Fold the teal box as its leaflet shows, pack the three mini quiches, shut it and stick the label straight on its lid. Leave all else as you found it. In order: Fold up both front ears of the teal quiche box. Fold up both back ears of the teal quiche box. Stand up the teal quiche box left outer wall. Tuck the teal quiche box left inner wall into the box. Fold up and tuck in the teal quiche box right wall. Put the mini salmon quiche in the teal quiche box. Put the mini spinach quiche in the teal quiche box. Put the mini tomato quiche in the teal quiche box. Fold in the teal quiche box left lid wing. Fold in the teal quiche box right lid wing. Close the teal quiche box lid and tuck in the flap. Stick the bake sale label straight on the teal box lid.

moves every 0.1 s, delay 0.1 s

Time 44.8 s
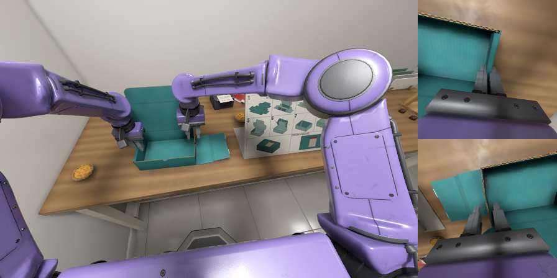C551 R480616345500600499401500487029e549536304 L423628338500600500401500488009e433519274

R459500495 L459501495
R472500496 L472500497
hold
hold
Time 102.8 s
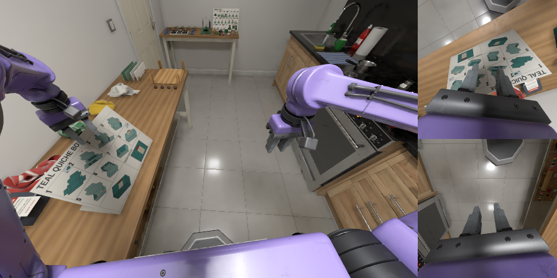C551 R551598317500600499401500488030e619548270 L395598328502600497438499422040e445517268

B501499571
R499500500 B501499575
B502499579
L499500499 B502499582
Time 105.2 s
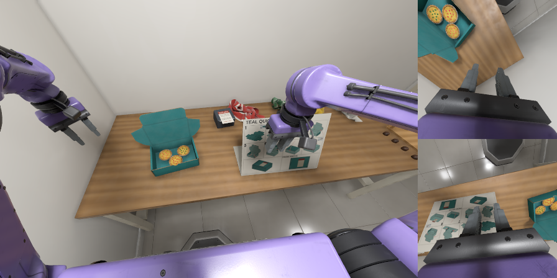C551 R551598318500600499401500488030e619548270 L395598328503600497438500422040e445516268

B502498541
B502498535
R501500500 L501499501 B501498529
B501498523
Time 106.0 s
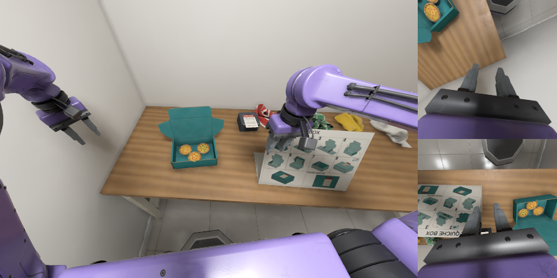C551 R551598318500600500401500488030e620548270 L395598328503600497438500422040e445517268

L501500500
hold
hold
hold
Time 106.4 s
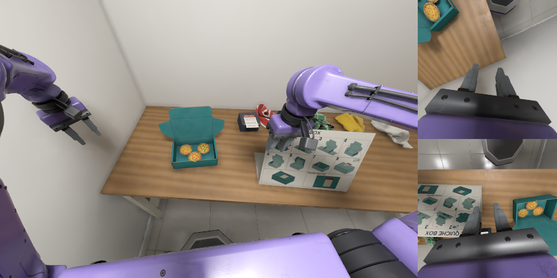C551 R551598317500600500401500488030e620548270 L395598328502600497438499422040e445517268

R500501500 L500501500 B500500500
R500505500e500505500 L500505500e500505500
R500513500e500513500 L500512500e500513500
R500522500e500522500 L500522500e500522500
R500530500e500528500 L500530500e500528501
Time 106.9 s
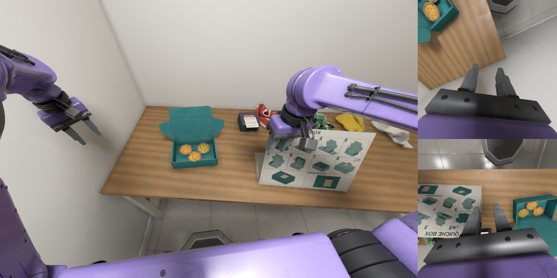C551 R551599317500600500401500488030e620548270 L396598328502600497438499422040e445517269

R500535500e501532501 L500536500e499531502
R500534500e501531501 L500535500e500531501
R500533500e500531501 L500533500e500530501
R500529500e500529500 L500529500e500529500
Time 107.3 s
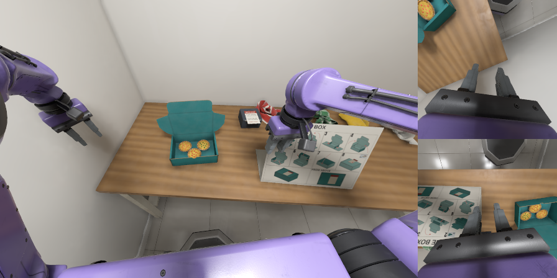C551 R551600317500600499401500488030e620549270 L396600328503600497438499422040e445517269

R500529500e500529500 L500528499e500529500
R500528500e500529500 L500528499e500529500
R500528500e500529500 L500528500e500529499
R500525500e499528499 L500526500e500529499
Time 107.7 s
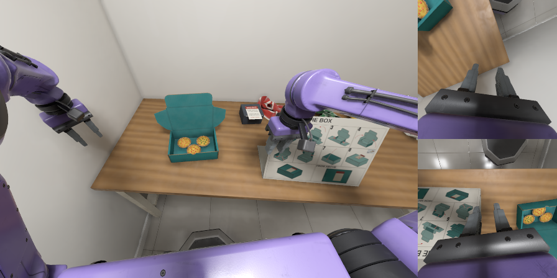C551 R551600317500600500401500488030e620549270 L396600328503600497438499422040e445517269

R500519500e499524499 L500520500e500525498
hold
R500505499
R500502499
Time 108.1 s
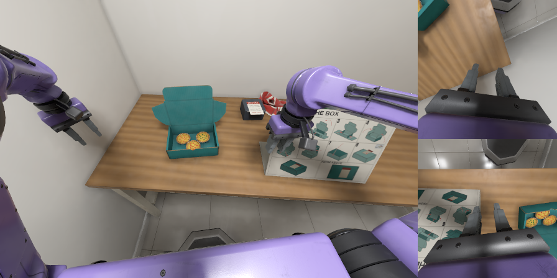C551 R551599317500600500401500488030e620548270 L396598328502600497438499422040e445517268

hold
hold
hold
hold
R487495507e490492512 L504500507504515499500
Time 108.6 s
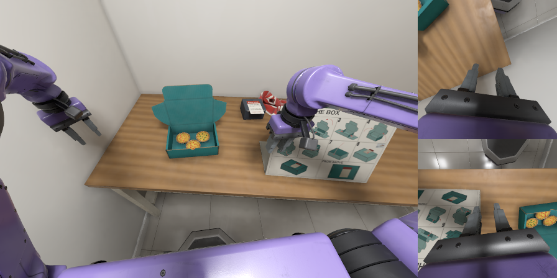C551 R551599317500600500401500488030e620548270 L396598328502600497438499422040e445517268

R473489515501499500500e479481522 L510499515508530498500
R457483525503492500500e466471532 L515498524511543496500
R446480532506484500497e458468536 L519498530512548496500
R436477537509474499500e451471539 L522498535513550496500
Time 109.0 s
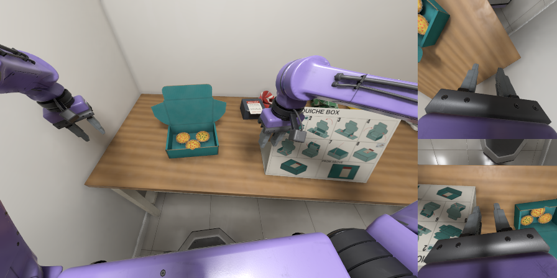C551 R543595322501600501401501485030e615544275 L398598333505600504418506443040e443515267

R430474542512466499494e447476540 L526497537513551496500
R424472545514461500500e443482541 L529497539514551496500
R420470548515459500494e440488541 L530496541514551496500
R417469549515459500500e437494540 L531496543514551495500
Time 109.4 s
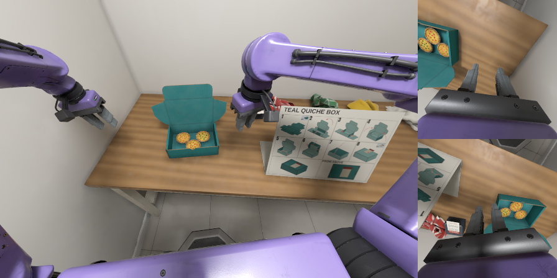C551 R523587335500599512412506453015e599535287 L406597344513598512401514495040e436515266

R414468551515458500494e434501538 L531496543513551495500
R414469552515458500500e432507535 L531496542513551496500
R416471554515458500492e431513532 L531496541514550496500
R420475555516458500500e432519529 L531496539514550496500
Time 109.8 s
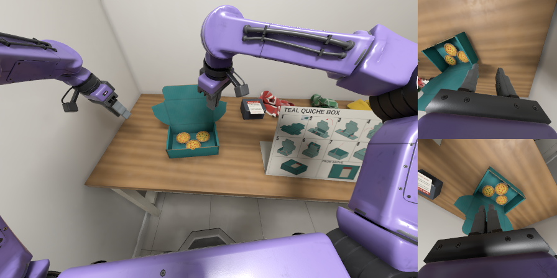C551 R497578350492597525440515422000e579534299 L416596357526596515414516549040e427518271

R425480557516459500500e433524525 L530496537514550495500
R433487558516459500500e438529521 L528496535513551495500
R443494559516460499500e441532517 L525497532513550495500
R454501556514464499500 L522497528512544496500
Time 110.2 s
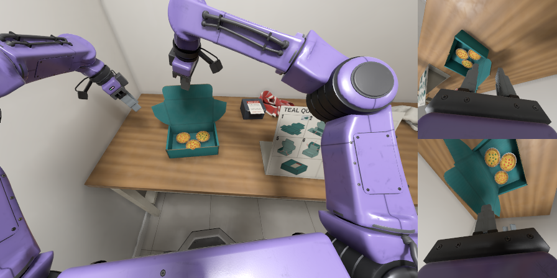C551 R474571367480592533478529407000e558540307 L425594368537592511453509588040e420527280

R464505551512470500500 L518498523510535497500
R477505535508480500500 L513498516507523498500
R488502520 L507499508
hold
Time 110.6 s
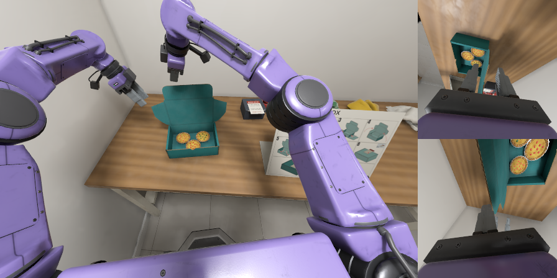C551 R463573381470589535507538408000e542549309 L431594375543590505488501599040e418538289

R500499503
hold
hold
hold
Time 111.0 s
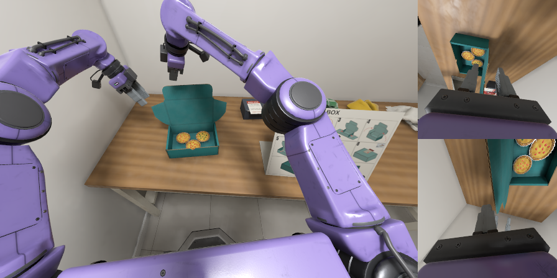C551 R463573382469588536509540409000e539550309 L431594376543590505490500600040e418540290

hold
R500504503501500500500 L510515501
R499508505 L519529502500500499490
R497515508 L522535502
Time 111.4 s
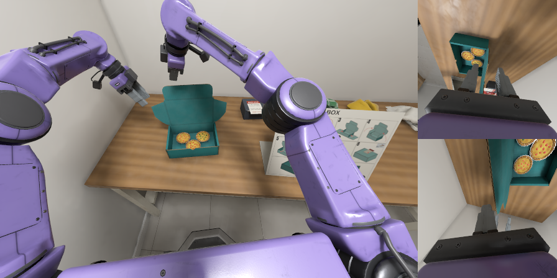C551 R463573383469588536509541409000e539550309 L432595376543590505490500600040e418540290

R496519509 L517530502
R494519508 L510518501
R494517504 L504509500500500500470
R496510498
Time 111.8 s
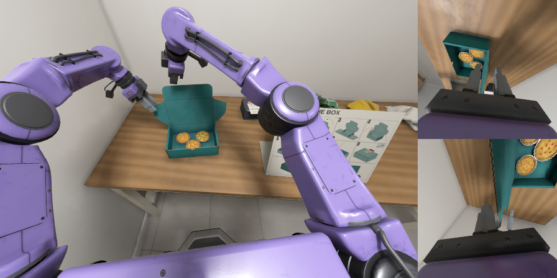C551 R461579385469588536509541409000e538552310 L437604376544590504490500600016e420541291

R499503492
R501499484
R502498478e526494503
R502501472
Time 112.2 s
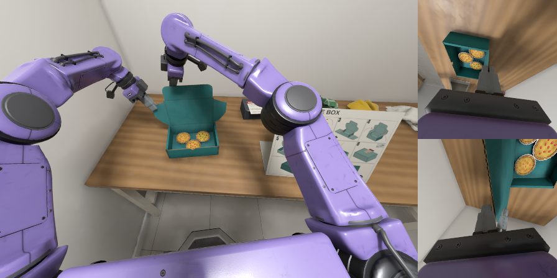C551 R461580383469588537509541409000e539552310 L437604376544590504490500600002e420541292

R503506470
R503512469
R503518470
R503525474
